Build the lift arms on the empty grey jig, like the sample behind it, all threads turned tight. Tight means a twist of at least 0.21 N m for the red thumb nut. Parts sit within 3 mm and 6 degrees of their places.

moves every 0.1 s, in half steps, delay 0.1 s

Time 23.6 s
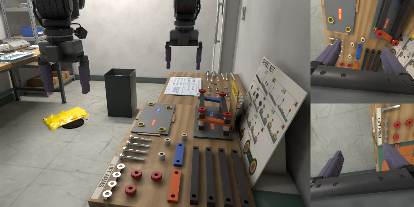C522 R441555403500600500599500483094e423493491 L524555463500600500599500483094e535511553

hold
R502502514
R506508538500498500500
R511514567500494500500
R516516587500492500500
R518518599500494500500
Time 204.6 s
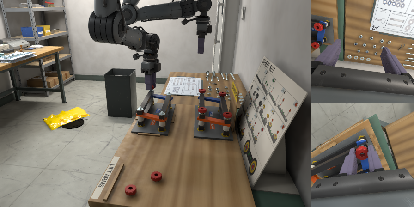C522 R494595524500600500562500578028e462517445 L556558559500600500518500598094e467513571

R500502500500600500500
R500502500500600498500e473494534
R500502500498602500500
R502502500500602500500
R502502500500596500511e463486546
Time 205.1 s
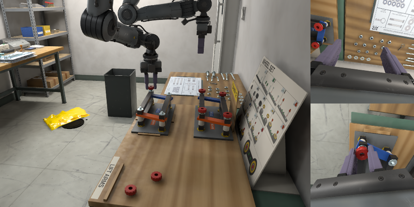C522 R494595524499600500600501504028e455515453 L556558559500600500518500598094e467513571

R500502500498570500500
R500502500498536500500
R500502500500486498500
R500502498500440500500
R500500498500412500500e537514454
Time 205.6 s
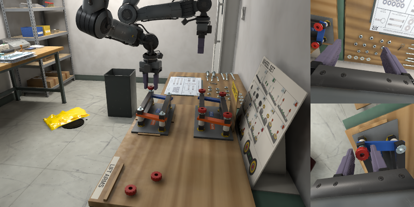C522 R494595524500600500597500474039e450513460 L556558559500600500518500598094e467513571

R502500500502402500500
R500500500502398500500
R498500502500396500500
R500500500500398500500
R500500500500398502500
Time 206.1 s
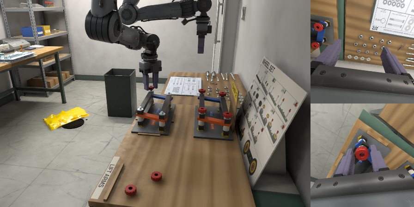C522 R494595524501600499578500563039e460516448 L556558559500600500518500598094e467513571

R500498500500398502500
R500500500500398502500
R500500500502398500500
R500500500502398500500
R500500500500398502500
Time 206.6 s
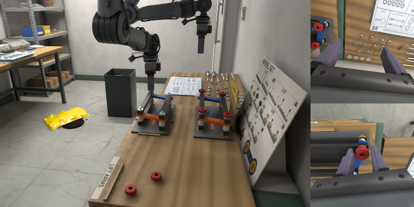C522 R494595524501600500491500600039e466517442 L556558559500600500518500598094e467513571

R502500500500398502500
R500500502500398500500
R498500500500398500500
R500500500500398502500e530500502
R502500500500400502500
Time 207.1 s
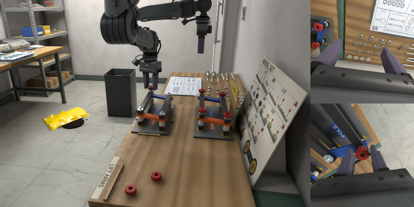C522 R494595524500600500412501548039e473517439 L556558559500600500518500598094e467513571

R502500500500400500500
R498500502500398502500
R498500500500398502500
R500500502500398500500
R500500500500398500500
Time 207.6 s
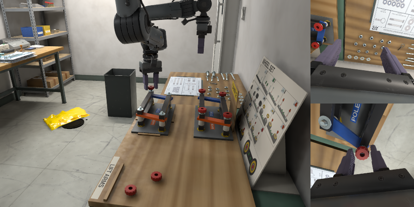C522 R494595524501600500416501446039e485516442 L556558559500600500518500598094e467513571

R500500500500398502500
R500500500500398502500
R500500500500400500500
R500500500500400500500
R500500500500398502500
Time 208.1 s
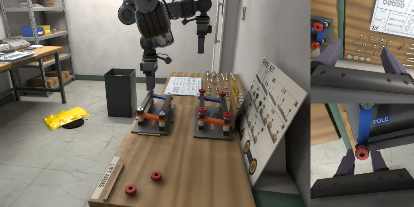C522 R494595524501600500488500401039e498513446 L556558559500600500518500598094e467513571

R500500500498398502500
R502500500500404500482
R500500500500428500500
R500500500500458502500
R498500502500482502500
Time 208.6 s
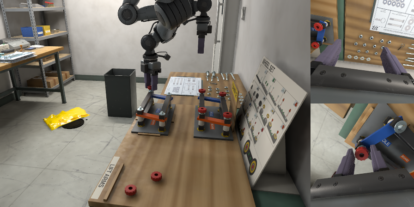C522 R494595524500600500565499424039e514506453 L556558559500600500518500598094e467513571

R500500500500494500500
hold
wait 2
R500500500500502500490
hold
hold
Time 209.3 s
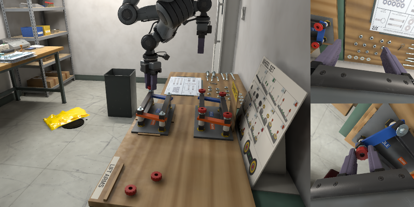C522 R494595524500600500568500427028e515505454 L556558559500600500518500598094e467513571

R500500500500532500500
R500500500500568500500
R500500500500588500500
R500500502500598498500
R500500502500602498500
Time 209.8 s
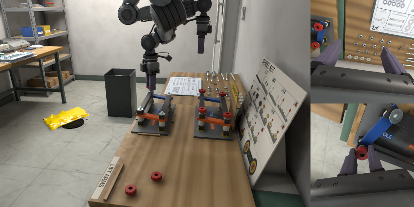C522 R494595524499600500532500405028e508509450 L556558559500600500518500598094e467513571

R500500500500602500500
R502500500500604500500
R500500500500602500500
R500500500500602498500
R500500500500602498500
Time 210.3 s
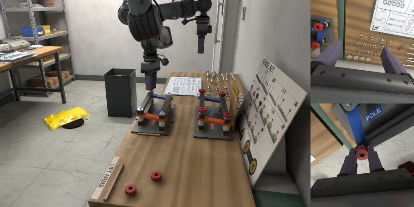C522 R494595524500600500439499421028e491515444 L556558559500600500518500598094e467513571

R502500500500602500500
R502500500500602500500
R500500500500602498500
R500500500500600498500
R502500500500600500500
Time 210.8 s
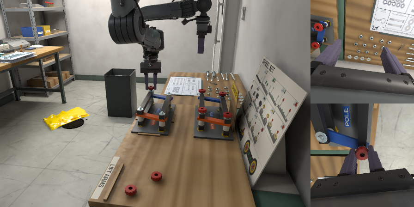C522 R494595524500600500401500516028e476517440 L556558559500600500518500598094e467513571

R502500500500602500500
R502500500500602498500
R500500500500602498500
R502500500500602498500
R502500500500602500500
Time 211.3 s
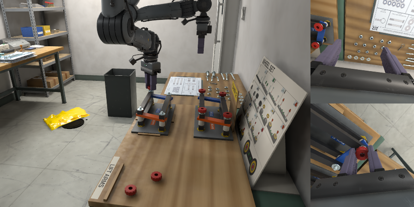C522 R494595524500600500449500586028e470517440 L556558559500600500518500598094e467513571

R502500500500602500500
R500500500498602498500
R500500500498602498500
R502500500500602500500
R502500500500602500500
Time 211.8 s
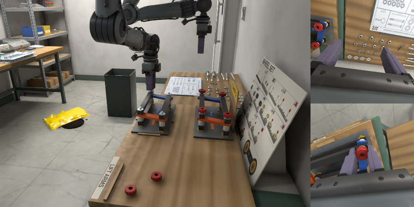C522 R494595524500600500543500590028e464517444 L556558559500600500518500598094e467513571

R500500500500602500500e476496528
R500500500500602498500
R500500500500602498500
R502500502500602500500
R502500500500598500511e463486546
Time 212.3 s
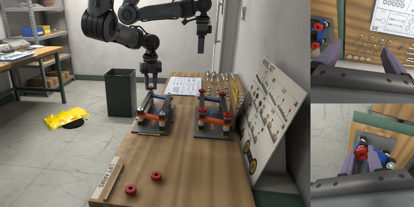C522 R494595524500600500599500514028e455515453 L556558559500600500518500598094e467513571

R500500500500572500500
R500500500500536500500
R500500500500486500500
R502500500500440500500
R502500500500414500500
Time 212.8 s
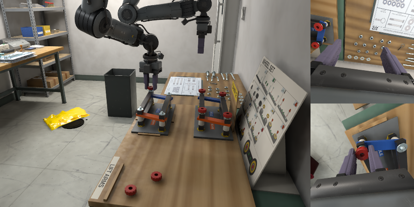C522 R494595524500600500595500468038e450513460 L556558559500600500518500598094e467513571

R500500500500402500500e540514451
R500498500500398500500
R500500498500398500500
R500500502502398502500
R498500500502398502500
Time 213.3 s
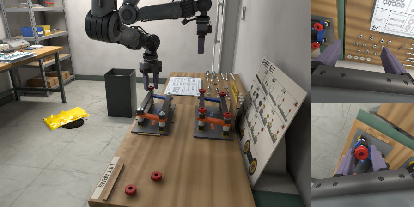C522 R494595524501600499584500555039e460517448 L556558559500600500518500598094e467513571

R500500500500400500500
R500500500500400500500
R500500500502398502500
R500500500500398502500
R500500500500398500500
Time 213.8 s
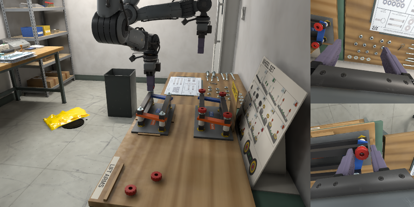C522 R494595524500600500502500600039e466517442 L556558559500600500518500598094e467513571

R500500500500400500500
R500500500500400502500
R500500500500398502500
R500500502500398502500
R500500500500400500500e534498504
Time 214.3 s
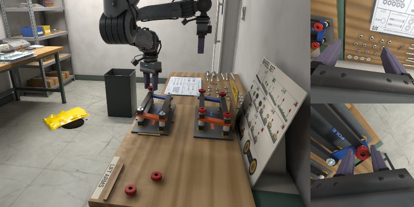C522 R494595524500600499418501558039e473517440 L556558559500600500518500598094e467513571

R500498502502400500500
R500500500500398502500
R500500500500398502500
R500500500500400502500
R500500500500400500500e554492518
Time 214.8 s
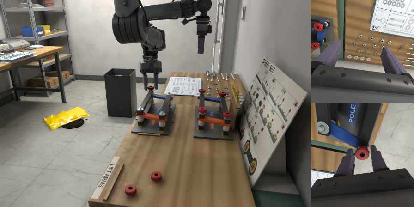C522 R494595524500600500406500465039e482516441 L556558559500600500518500598094e467513571

R500500500500398500500
R502500500500398500500
R500500500500400502500
R500500500500400502500
R500500502500400500500
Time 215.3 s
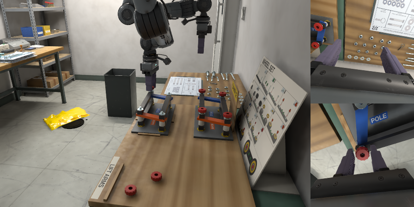C522 R494595524500600500476500403039e499513446 L556558559500600500518500598094e467513571

R500500500498400500500
R498500500498404502481
R500500500500428502500
R500500498500456500500
R498500500500480500500
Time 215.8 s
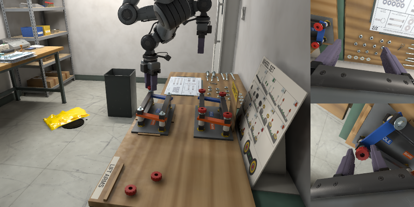C522 R494595524500600499559499419034e514506454 L556558559500600500518500598094e467513571

hold
R500500500
hold
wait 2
R500500500502534500500
R500500500502570500500
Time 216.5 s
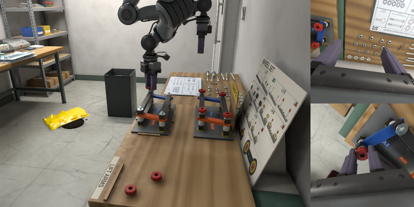C522 R494595524500600499566499425028e515505454 L556558559500600500518500598094e467513571

R498500500500588500500
R498500502500596500500
R500500502500602500500
R500500502502602500500
R500500502502602500500
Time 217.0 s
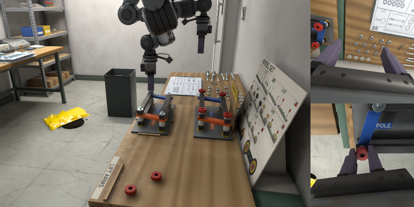C522 R494595524500600499491499400028e502512448 L556558559500600500518500598094e467513571

R500500502502602500500
R500500502500602500500
R500500502500602498500
R500500502500602498500
R502500502502602498500
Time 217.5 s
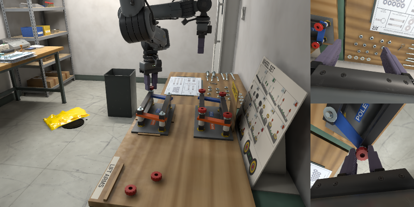C522 R494595524500600499412499452028e485516443 L556558559500600500518500598094e467513571

R502500502502600498500
R502500502502600498500
R502500502500602498500
R502500502500602498500
R502500500500602498500
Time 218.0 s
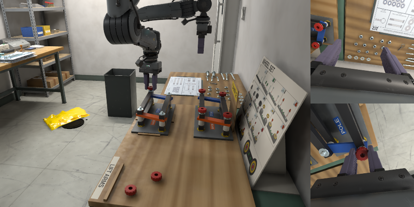C522 R493596524500600499411500545028e474517440 L556558558500600500518500598094e467513571

R502500500500602498500
R502500500500602500500
R502500500500600500500
R502500500500600498500
R502500500500602498500
